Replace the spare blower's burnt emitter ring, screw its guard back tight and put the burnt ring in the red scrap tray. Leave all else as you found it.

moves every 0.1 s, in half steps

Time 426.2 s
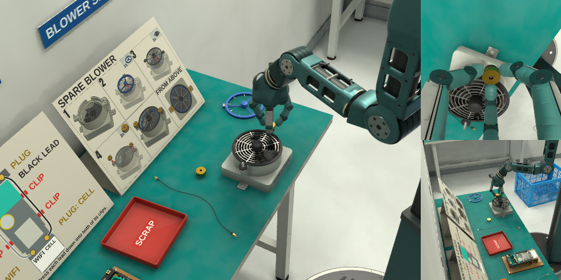C543 R520741518500600500580500440026t500480653i519511652m481511653e578681457

Rt500501500i496498500m504497500
Ri501500500m505497500
Rt500506498i495497498m505497498
Rt500512495i489494494m510494494
Rt500513495i488493494m511494493
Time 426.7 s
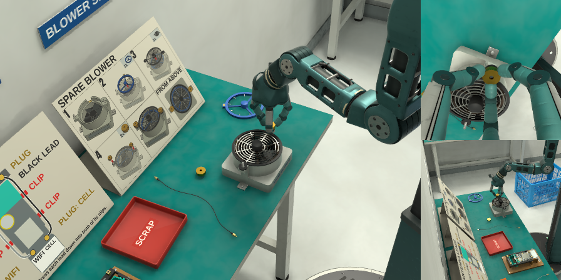C543 R520741518500600500580500440021t500482653i517510652m485509652e577681457

R502500500500496500500
R502500500500484500500t500511495
R502500500500468500500
R502500500500450500500t500512495i488492494m512493494
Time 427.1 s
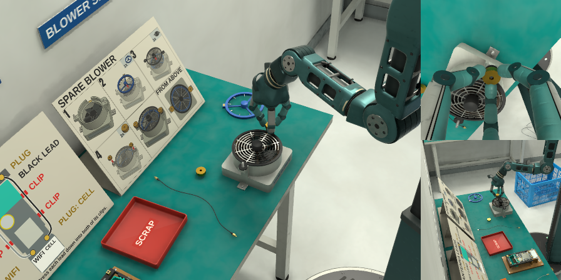C543 R520741518500600500589500454020t500482653i517510652m484509652e577681458

R502500500500438500500t500513494i486491493m514492493
R502500500500434500500t500515493i485491492m515491492
R502500500500434500500i485490492
R502500500500432500500
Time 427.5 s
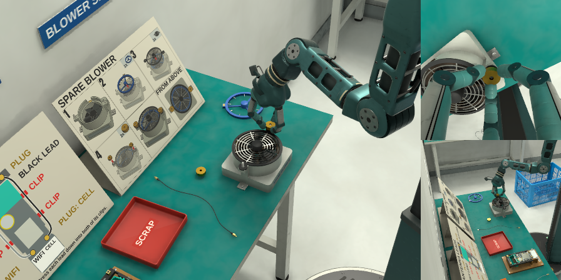C543 R521741518500600501600500500020t500483653i517510652m485509652e575681462

R500500500498432500500m515491491
R500500502498432498500
R500500502500434498500
R500500502500434500500
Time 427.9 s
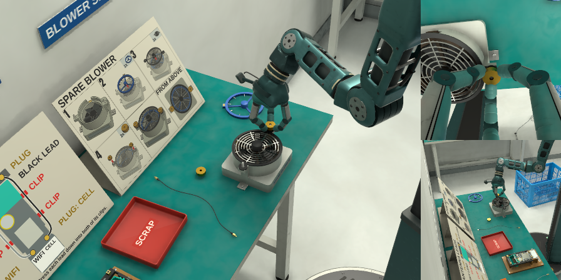C543 R521741518500600501588500548020t500483653i517510652m485509652e570681469

R500498502498434500500
R500500502498434500500
R500500502500438500500
R500498502500450500500
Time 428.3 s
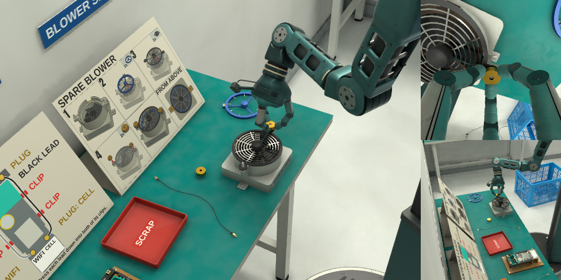C543 R521741518499600500557501582020t500483653i517510652m485509652e566679476

R498498502500466498500
R498500502500482498500
hold
hold
Ri485490492
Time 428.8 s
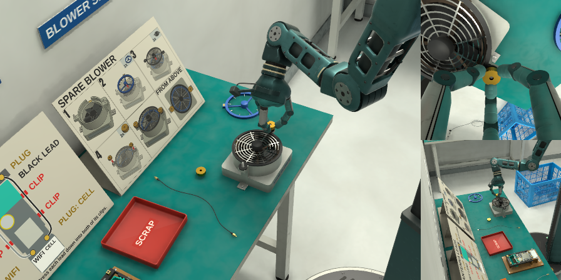C543 R521741518500600500547500588020t500483653i516509652m484509652e564678478

Ri485490492
Ri485490492
Ri485490492
Ri485490492
Rt500510496i490493495m510494495
Rt500502499i498498499m502498499
Rt500499500i501500500m499500500
Rt500499500i501501500m499501500
Rt500498500i502501500m499501500
R500500500i502501500m498501500
Rt500492499i506503500m495503499
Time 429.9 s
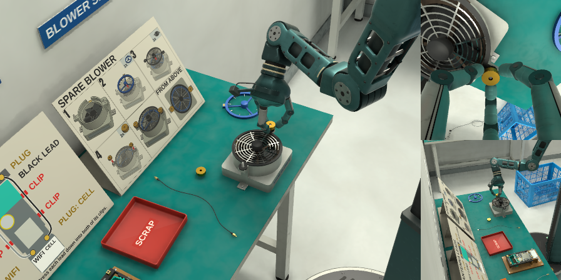C543 R520741518500600500547500588027t500479653i519511652m481511653e564678478

Rt500493499m494503499
Rt500496499i503502500m497502500
hold
R500500500500506500500
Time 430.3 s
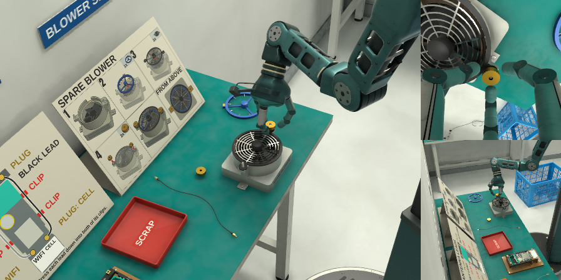C543 R521741518500600500547500588037t500473652i523513652m477513652e564678478

R500500500500524500500
R500500500500544500500
R500500500500568500500
R502500500500586500500
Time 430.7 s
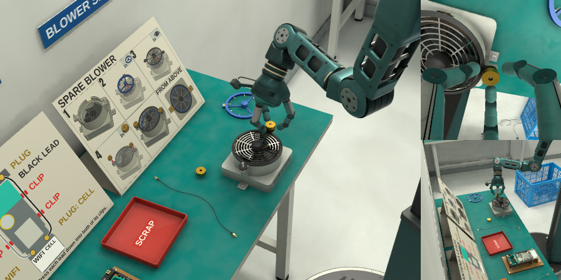C543 R521741519500600500578500563036t500474652i523513652m477513652e567679474

R502500498500592502500
R500500498502592502500
R500500498502592500500
R500500498502592500500
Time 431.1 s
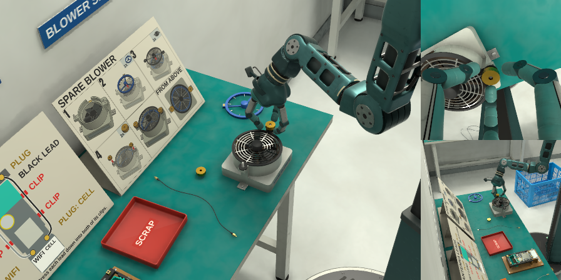C543 R521741518500600500600500500036t500474652i523513652m477513652e573681464

R500500498500592500500
R500500500500588500500
R500500500502570500500
R498500500502548502500
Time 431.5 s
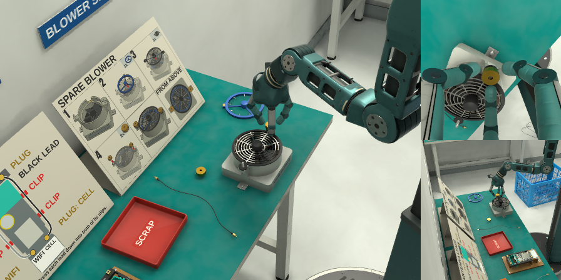C543 R521741518500600500584500446036t500474652i523513652m477513652e577681458

R498500500500524502500
R498500500500508500500
hold
hold
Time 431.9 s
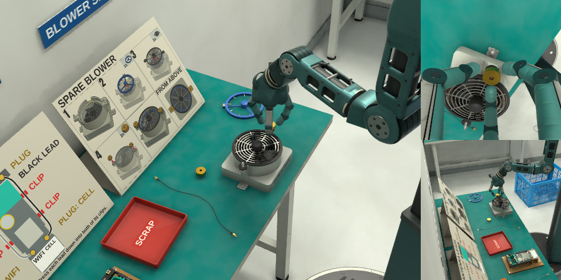C543 R520741518500600500580500440036t500474652i523513652m477513652e577681457

Rt500503500i497498500m503498500
Rt500504500i496498500m504498500
Rt500504500i496498500m504498500
Rt500504500i496498500m504498500
